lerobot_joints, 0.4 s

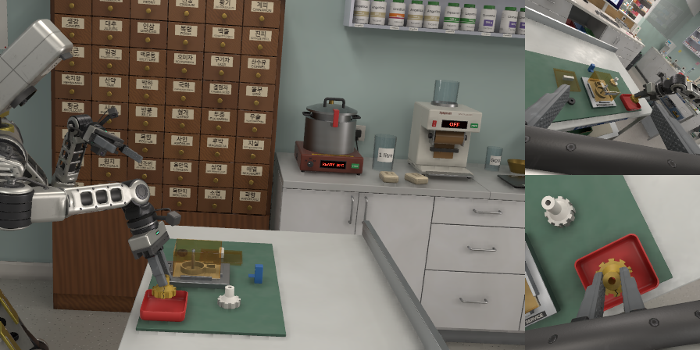R joints 70 93 -75 121 -112 76 66, 384 -446 927, 32 -22 -92, -56 -83 0, 21. L joints 31 16 -12 139 -120 81 24, 388 26 1113, 48 -84 -24, -75 -54 38, 110. Torso joints 385. Camera 3 -1825 1540, 39 89 -24, 92 -39 7
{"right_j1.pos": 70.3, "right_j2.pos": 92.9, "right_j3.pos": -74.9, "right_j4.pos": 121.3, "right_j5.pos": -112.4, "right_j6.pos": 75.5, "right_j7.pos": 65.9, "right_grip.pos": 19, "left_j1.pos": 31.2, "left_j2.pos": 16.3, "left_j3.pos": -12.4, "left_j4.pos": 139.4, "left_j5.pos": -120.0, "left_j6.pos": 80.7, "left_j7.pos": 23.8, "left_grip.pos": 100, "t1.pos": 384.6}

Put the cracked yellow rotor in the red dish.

{"right_j1.pos": 68.3, "right_j2.pos": 92.7, "right_j3.pos": -76.4, "right_j4.pos": 120.4, "right_j5.pos": -114.2, "right_j6.pos": 72.3, "right_j7.pos": 66.6, "right_grip.pos": 14, "left_j1.pos": 31.3, "left_j2.pos": 16.3, "left_j3.pos": -12.5, "left_j4.pos": 139.4, "left_j5.pos": -120.0, "left_j6.pos": 80.7, "left_j7.pos": 23.8, "left_grip.pos": 100, "t1.pos": 384.6}
